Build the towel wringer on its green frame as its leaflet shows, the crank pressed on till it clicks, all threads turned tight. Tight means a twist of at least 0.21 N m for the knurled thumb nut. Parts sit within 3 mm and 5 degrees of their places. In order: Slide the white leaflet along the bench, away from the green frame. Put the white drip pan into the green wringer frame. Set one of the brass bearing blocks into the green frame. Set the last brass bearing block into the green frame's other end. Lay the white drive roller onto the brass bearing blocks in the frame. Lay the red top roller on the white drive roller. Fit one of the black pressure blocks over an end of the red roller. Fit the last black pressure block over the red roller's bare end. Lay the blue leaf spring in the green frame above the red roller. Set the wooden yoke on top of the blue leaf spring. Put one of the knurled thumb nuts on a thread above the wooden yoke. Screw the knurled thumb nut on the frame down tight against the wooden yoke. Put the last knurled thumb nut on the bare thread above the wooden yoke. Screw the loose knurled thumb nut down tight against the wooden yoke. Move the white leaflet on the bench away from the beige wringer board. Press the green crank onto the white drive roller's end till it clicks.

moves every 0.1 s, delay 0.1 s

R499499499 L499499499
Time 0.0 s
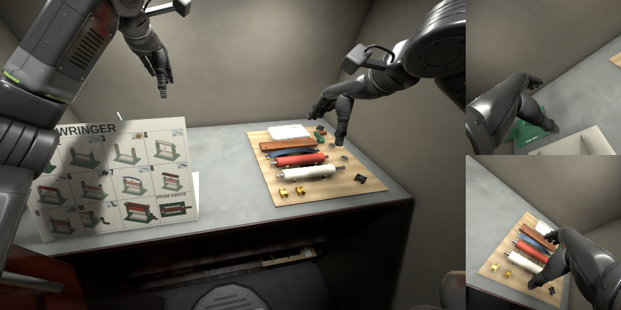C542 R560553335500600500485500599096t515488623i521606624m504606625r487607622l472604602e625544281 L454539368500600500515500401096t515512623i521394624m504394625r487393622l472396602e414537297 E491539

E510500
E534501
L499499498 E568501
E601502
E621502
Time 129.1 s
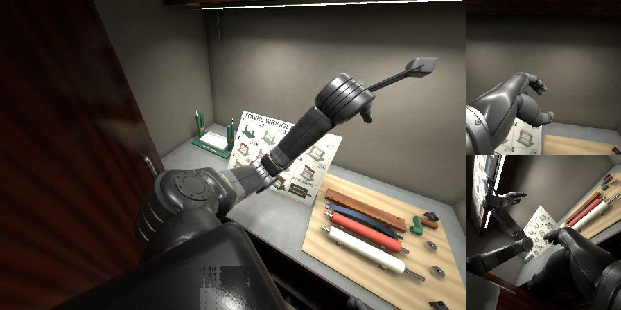C541 R549601248433494574574497567096t515488623i521606624m504606625r487607622l472604602e504625150 L596549348572568514484536408050t515486624i524421625m506421625r490460566l479461560e527596334 E563541

L529533461500504514500
L524540466501501516500
L518545472503498517500
L512550476504498517500
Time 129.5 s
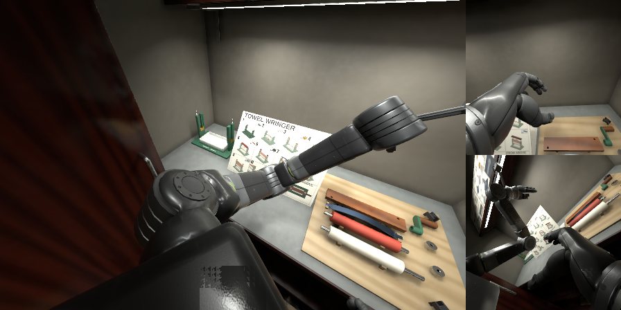C541 R549601248433494574574497567096t515488623i521606624m504606625r487607622l472604602e504625151 L606564333558581513474533409050t515486624i524421625m506421625r490460566l479461560e532598327 E563541

L508552476504498516500
L506551472503500515500e499513486
L506549468503503513500e498513486
L506548465502505512500e498514484
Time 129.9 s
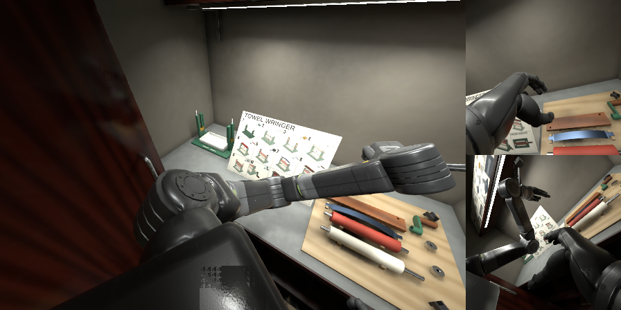C541 R549601248433494574574497567096t515488623i521606624m504606625r487607622l472604602e504625151 L609584323539590518468532411050t515486624i524421625m506421625r490460566l479461560e532603321 E563541

L505547464501506511500
L502546465501506510500
L500548466502506510500
L497548467503505510500
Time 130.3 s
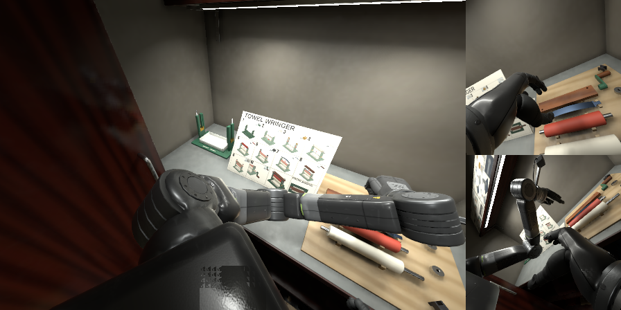C541 R549601248433494574574497567096t515488623i521606624m504606625r487607622l472604602e503625151 L609604309527595518457529414050t515486624i524421625m506421625r490460566l479461560e530610314 E563541

L495546469503505510500e494513485
L495539475503504509500e495510489
L496529482502503507500
L497516491
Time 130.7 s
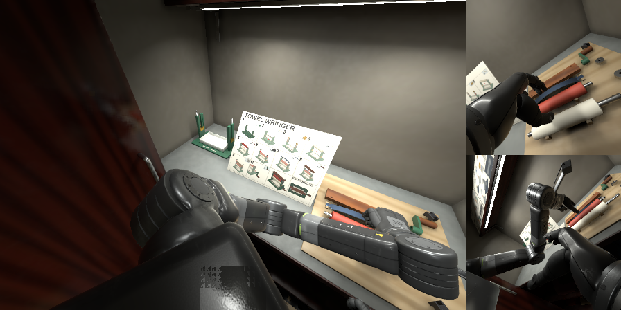C541 R549601248433494574574497567096t515488623i521606624m504606625r487607622l472604602e504625151 L607621297516596521448526419050t515486624i524421625m506421625r490460566l479461560e528614309 E563541

L499506497500501501500
L500500501
hold
hold
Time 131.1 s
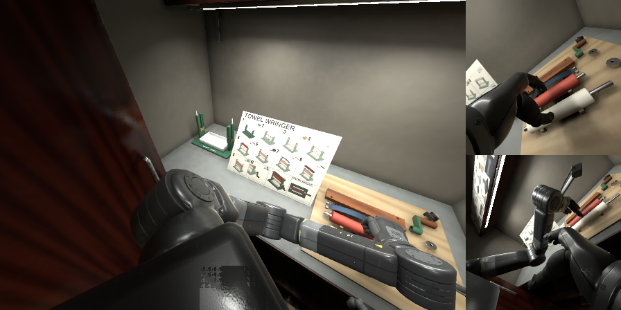C541 R549601248433494574574497567096t515488623i521606624m504606625r487607622l472604602e504625151 L607624296514597522447526419050t515486624i524421625m506421625r490460566l479461560e528615308 E563541

hold
hold
L499500502
hold
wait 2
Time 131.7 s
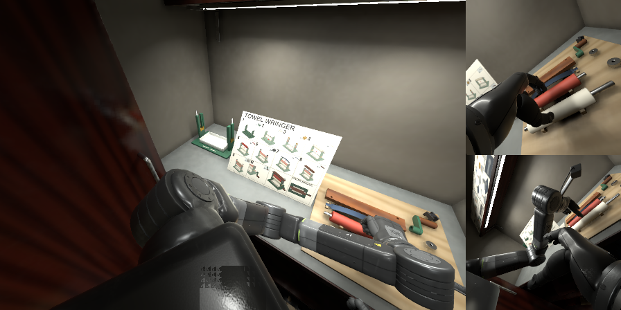C541 R549601248433494574574497567096t515488623i521606624m504606625r487607622l472604602e504625151 L606624296514597522447526419050t515486624i524421625m506421625r490460566l479461560e528615308 E563541

L498509499
L497519498500501500500
L496527498
L498527499
L499524500
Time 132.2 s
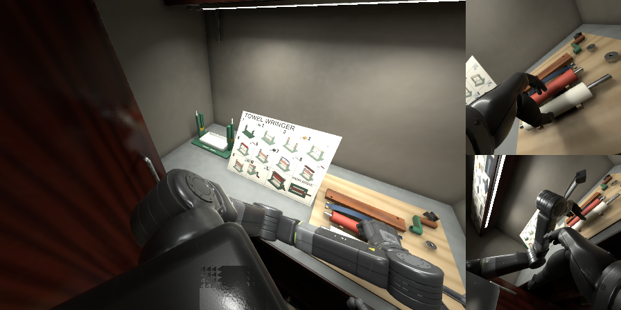C541 R549601248433494574574497567096t515488623i521606624m504606625r487607622l472604602e504625151 L605631295514597522446526420050t515486624i524421625m506421625r490460566l479461560e523618308 E563541

L500518500
L500509501
L500503500
hold
